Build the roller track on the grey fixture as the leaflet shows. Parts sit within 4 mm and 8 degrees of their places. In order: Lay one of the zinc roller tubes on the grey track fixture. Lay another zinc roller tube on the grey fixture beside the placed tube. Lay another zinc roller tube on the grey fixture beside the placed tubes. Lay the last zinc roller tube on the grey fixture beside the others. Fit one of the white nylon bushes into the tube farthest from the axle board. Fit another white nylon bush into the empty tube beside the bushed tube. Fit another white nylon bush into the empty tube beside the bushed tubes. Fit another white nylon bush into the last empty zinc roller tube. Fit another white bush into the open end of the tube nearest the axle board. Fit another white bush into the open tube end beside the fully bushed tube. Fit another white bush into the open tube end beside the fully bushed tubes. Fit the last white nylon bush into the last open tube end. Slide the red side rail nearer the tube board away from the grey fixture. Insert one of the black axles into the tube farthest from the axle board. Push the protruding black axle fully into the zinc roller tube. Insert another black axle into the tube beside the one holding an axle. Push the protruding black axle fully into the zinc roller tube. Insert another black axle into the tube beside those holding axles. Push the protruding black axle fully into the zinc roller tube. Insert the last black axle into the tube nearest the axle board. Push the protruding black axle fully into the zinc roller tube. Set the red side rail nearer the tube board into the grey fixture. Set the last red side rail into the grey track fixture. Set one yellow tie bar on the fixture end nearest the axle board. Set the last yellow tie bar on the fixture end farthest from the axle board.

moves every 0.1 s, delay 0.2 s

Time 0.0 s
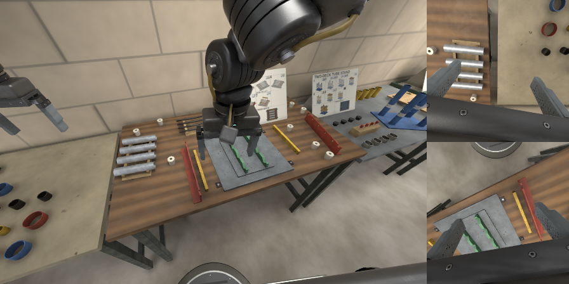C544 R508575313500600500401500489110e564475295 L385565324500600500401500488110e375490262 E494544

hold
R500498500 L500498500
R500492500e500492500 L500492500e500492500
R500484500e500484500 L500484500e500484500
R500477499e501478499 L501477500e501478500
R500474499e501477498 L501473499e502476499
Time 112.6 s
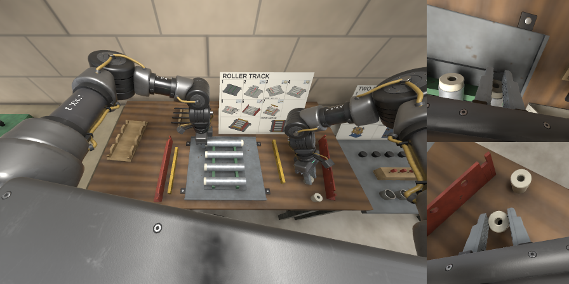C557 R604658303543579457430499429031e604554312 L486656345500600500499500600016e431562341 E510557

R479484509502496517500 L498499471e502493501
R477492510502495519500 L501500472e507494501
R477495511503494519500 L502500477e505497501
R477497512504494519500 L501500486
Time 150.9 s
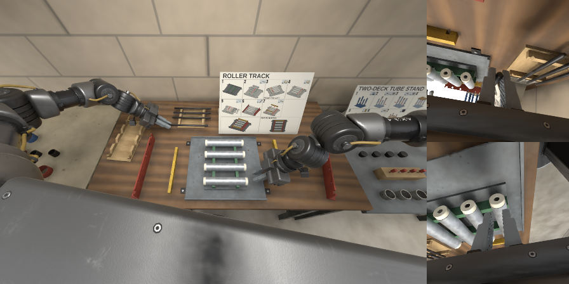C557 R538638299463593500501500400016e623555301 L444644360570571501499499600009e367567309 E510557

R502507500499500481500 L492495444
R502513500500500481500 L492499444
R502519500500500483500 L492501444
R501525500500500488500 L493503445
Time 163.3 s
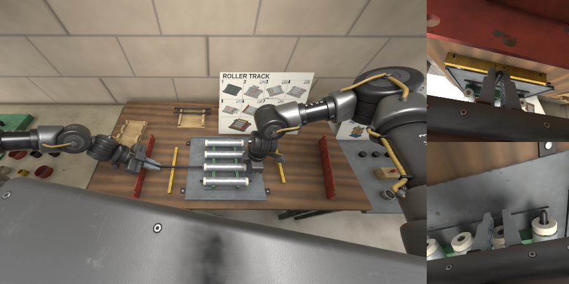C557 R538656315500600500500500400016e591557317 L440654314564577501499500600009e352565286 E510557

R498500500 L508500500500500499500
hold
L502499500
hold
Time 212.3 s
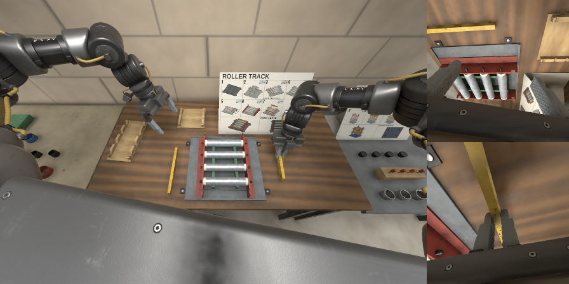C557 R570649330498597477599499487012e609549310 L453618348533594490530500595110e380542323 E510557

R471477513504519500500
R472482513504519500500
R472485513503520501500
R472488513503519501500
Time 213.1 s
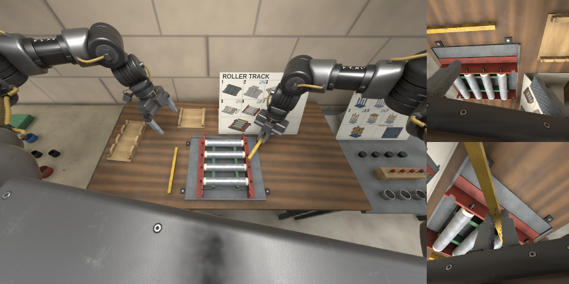C557 R547636340488599491577503436012e601546313 L453618348533594490530500595110e380542323 E510557

R472498512502520503500
R472499512502519503500
R472500512502519503500e484505505 Le501500500
R472500513502519503500
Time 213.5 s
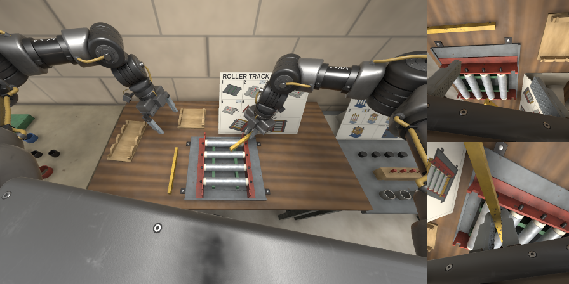C557 R535636346483599499555508417012e596549316 L453618348533594490530500595110e380542323 E510557

R472500513502519504500
R472502512501519505500
R473504512501519505500
R473506512501519505500
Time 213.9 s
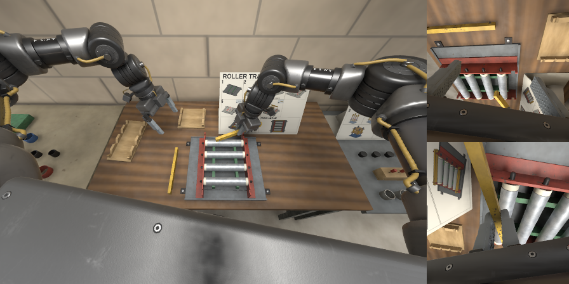C557 R523637351479598506529512405012e589553318 L454618348533594490530500595110e380542323 E510557

R475508511501516504500
R480511508501513504500
R487514505501509503500
R494516502
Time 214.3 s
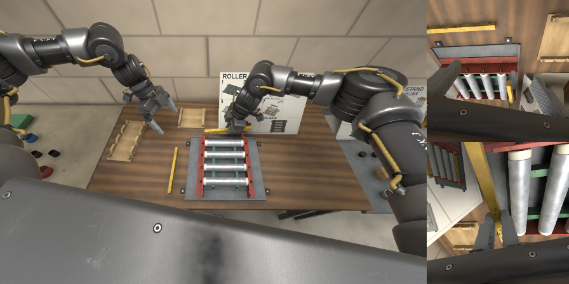C557 R513641355475596512505514401012e582559319 L454618348533594490530500595110e380542323 E510557

R499510501500501501500
hold
hold
hold
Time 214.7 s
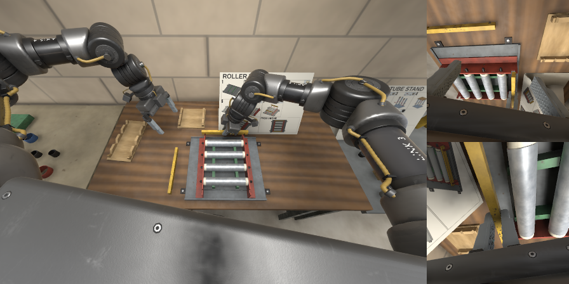C557 R511646356474596513501514401012e580563318 L453618348533594490530500595110e380542323 E510557

R500498499
hold
R500498499
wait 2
R501500499
R501502498
R501503499
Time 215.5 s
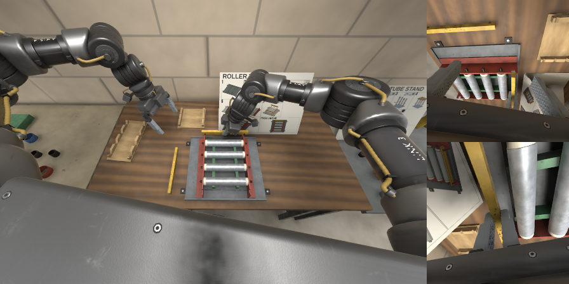C557 R511646356474596513501514401012e581563318 L453618348533594490530500595110e380542323 E510557

R500502499
R500501498
R500500497
R501499497
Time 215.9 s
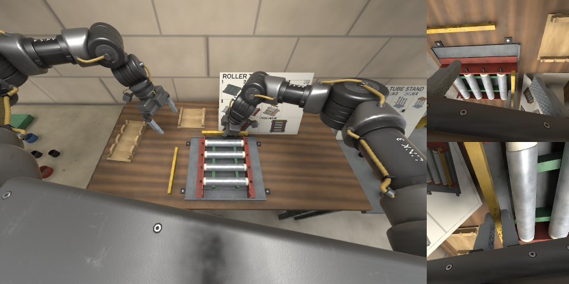C557 R511647356474596513501514401012e581564318 L453618348533594490530500595110e380542323 E510557

R500499497499500500500
R500500498494501500500
R500502498490501500500
R500504499490500500500
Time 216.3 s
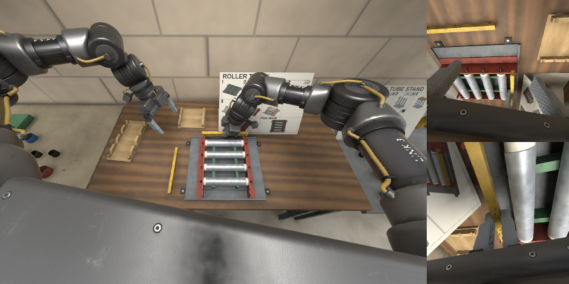C557 R511648355474596511501511401012e580564318 L453618348533594490530500595110e380542323 E510557

R500504499492500500500
R500503499
R499502499
R499501499500500500500
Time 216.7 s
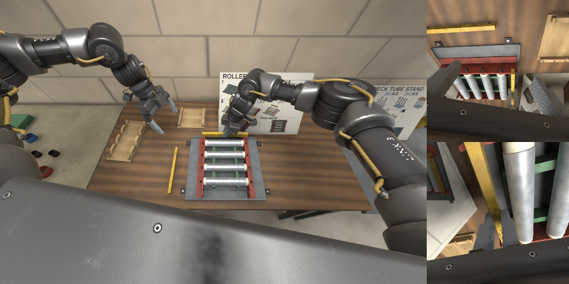C557 R511650355474597500501500400012e575565319 L454618348533594490530500595110e380542322 E510557

R499500499
R498500499
R497500499
R496501499
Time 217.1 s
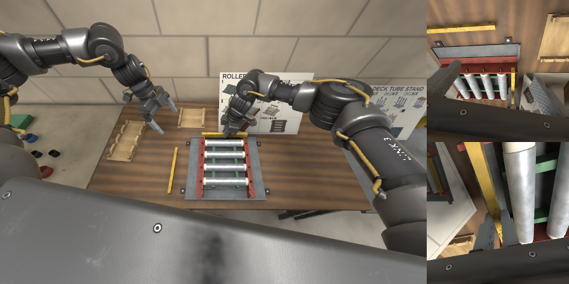C557 R511650356474597500501500400012e574565319 L453618348533594490530500595110e380542323 E510557

hold
R499500499
R501499499
R502498499
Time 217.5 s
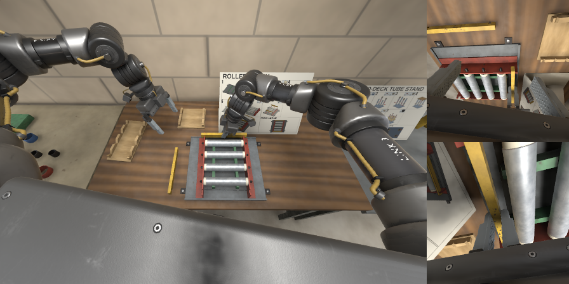C557 R510651355475597500501500400012e573566319 L454618348533594490530500595110e380542323 E510557

R503499499
R502500500
R501501500
R500502500
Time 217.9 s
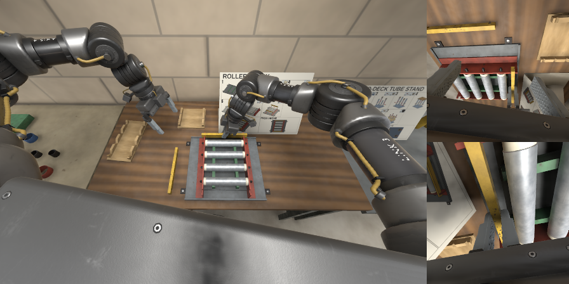C557 R511652356474597500501500400012e574566319 L454618348533594490530500595110e380542323 E510557

R500502500
R500501500
R500501499
hold
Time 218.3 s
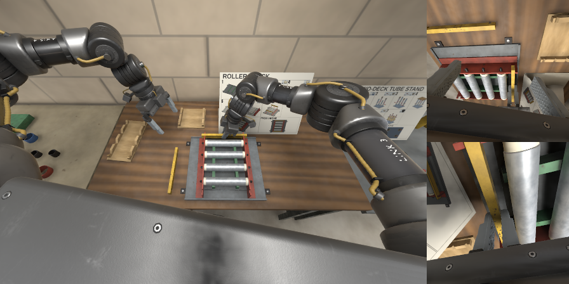C557 R511653356474597500501500400012e573567319 L453618348533594490530500595110e380542323 E510557

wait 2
R500502499499500499510
R500501499500500500508
R500501500500500500500
hold
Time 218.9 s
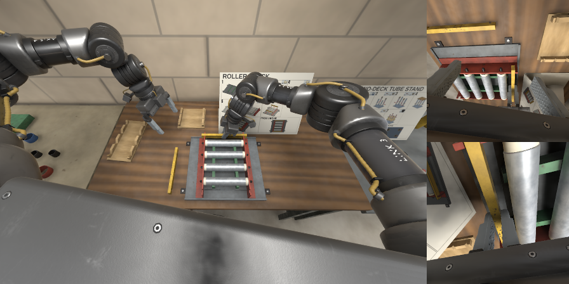C557 R510653356474597499501499400022e573567319 L453618348533594490530500595110e380542323 E510557

R500497500 L500500499500501500460
R501485500 L500505493501507501460
R504472499500500500540e510478502 L500511486503513502460
R518468497500497501540e523476501 L500515482504517503460
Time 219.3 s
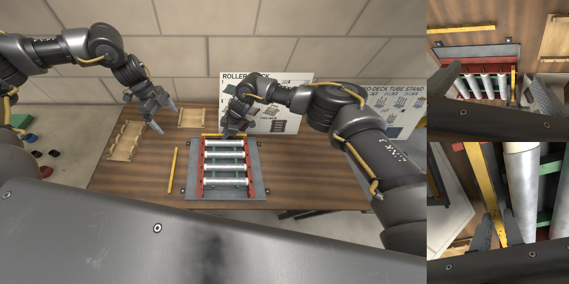C557 R511652356474597499501499400020e573566319 L453618348532594489531500595104e380542323 E510557

R534471495500495501540 L499516480503519503460
R545475495499493502540 L500516480502519502467
R549477494499492502540 L500516480502519502500
R551477494499492502540 L499517480502519502500
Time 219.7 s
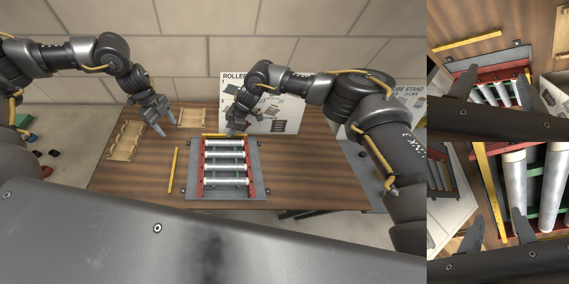C557 R520640355473596499505500400057e587557318 L453624341526596486554497584047e382544325 E510557

R550477493499492502531 L499516480502520502500
R549477493499492502500 L499515479502520502500e510503506
R550477493499492502500 L499516479501519502500e509503507
R551477494500492502500e534476482 L499516480501519502500
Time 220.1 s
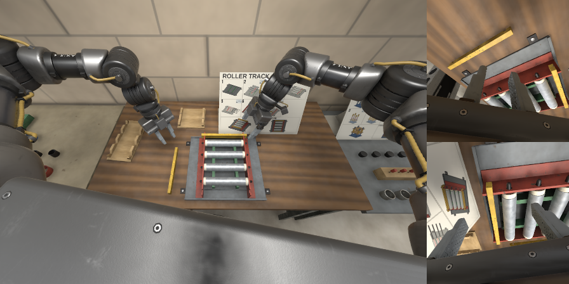C557 R541630352471595494517499401110e604550312 L453631332519597483575497566035e385547327 E510557

R550478494500493502500e530472481 L499516480500520501500
R544480494500493502500e524476483 L499515480500520501500
R536484495499494502500e517485487 L498516480500519501500
R521490498 L499516481499519501500
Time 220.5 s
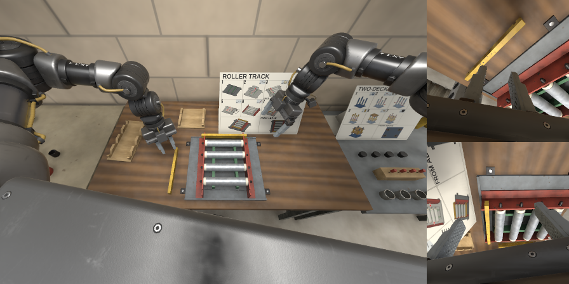C557 R561621350469595491527500404110e617540305 L453638324511597479591498542035e389550330 E510557

R508497499 L499517480499519501500
L499516481498519500500
R499500500500500500500 L499516483498517500500
R499499500 L499517487499513500500
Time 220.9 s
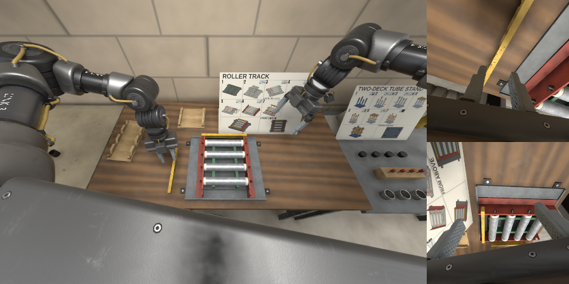C557 R569618349468594489531500405110e619538303 L452645315504597476599500515035e395554332 E510557

L500517492500507500500
L500511496500503500500
hold
hold
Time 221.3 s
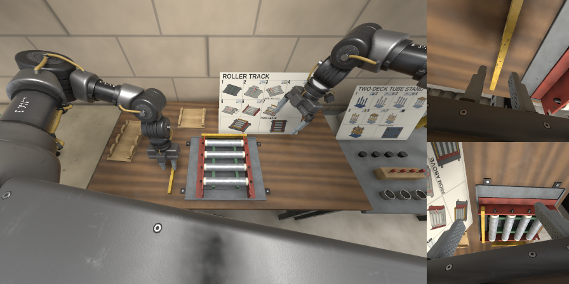C557 R569618349467594489532500405110e619538303 L452652311500597474600500499035e398560333 E510557

hold
L501506507500499500500
L502512513500498500500
L501517511
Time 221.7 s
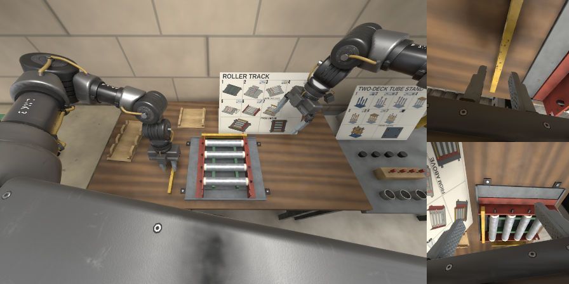C557 R569617349467594489532500405110e619538303 L453653312500597474600500499035e398560333 E510557

L501519506
L500520502
L500517500
L500510499
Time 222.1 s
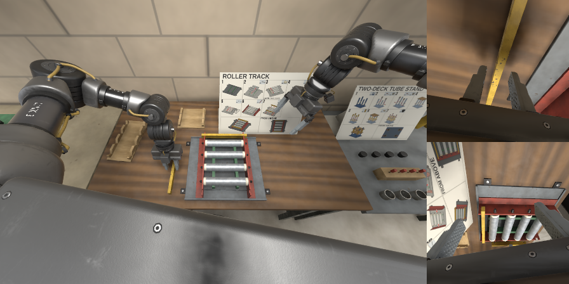C557 R569618349468594489532500405110e619538303 L453661315500597474600500500035e400565333 E510557

L500503500
hold
L500500500500500500465
hold
hold
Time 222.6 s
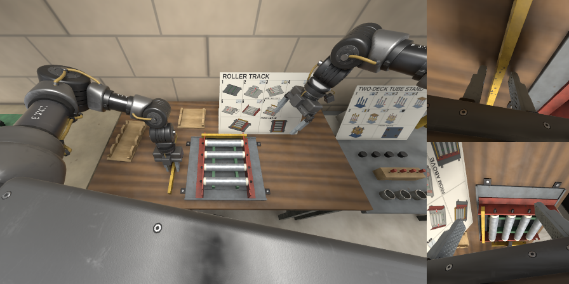C557 R569618349467594489531500405110e619538303 L453663315500597474600500500035e400567333 E510557

hold
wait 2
L500497500
L501485499500499500500
L503470498500498500500e498478503
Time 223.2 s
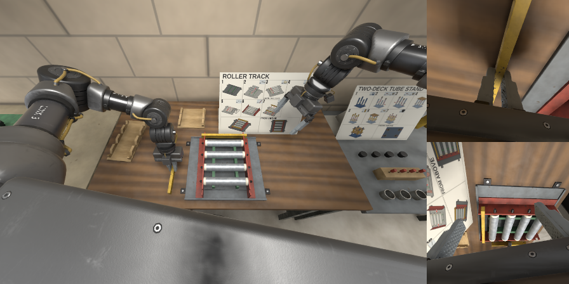C557 R569618349467594489531500405110e619538303 L453663315500597474600500500012e400567333 E510557

L510462496502493501500
L518460492503487501500
L523464489504483501500
L524470489504482501500
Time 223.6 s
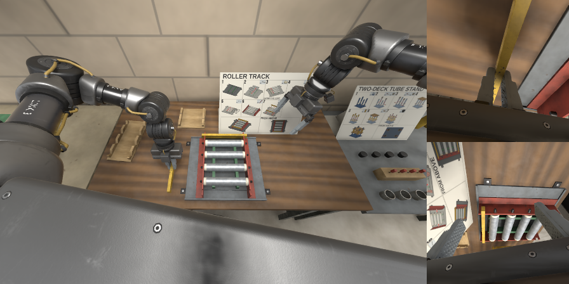C557 R569618349468594489532500405110e619538303 L456652314501597476600500508012e401558334 E510557

L525478489503483500500
L525481489503482500500
L524485488503482500500
L525487489503482500500e529490508
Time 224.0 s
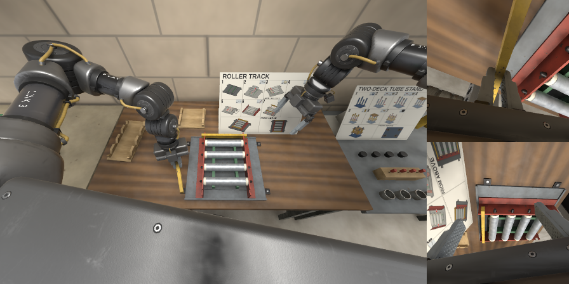C557 R569618349468594489532500405110e619538303 L466641309506598483594500533012e408553337 E510557

L525490489503482499500e530492507
L524493489503482499500e532494507
L524495488502482498500e533496505
L524496488502482498500e537492504
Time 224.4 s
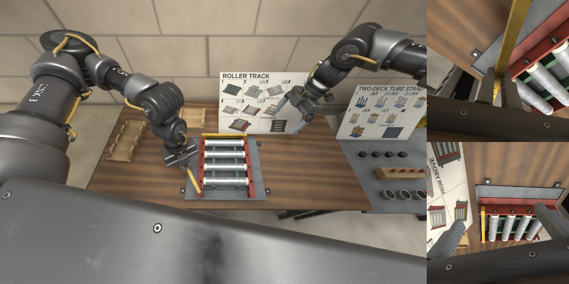C557 R569617349467594489532500405110e619538303 L476636305510599490582497557012e421550341 E510557

L525497488502482498500e542487502
L525498489501482498500e542488500
L524499488501482497500e538495499
L524499489501482496500e540496497
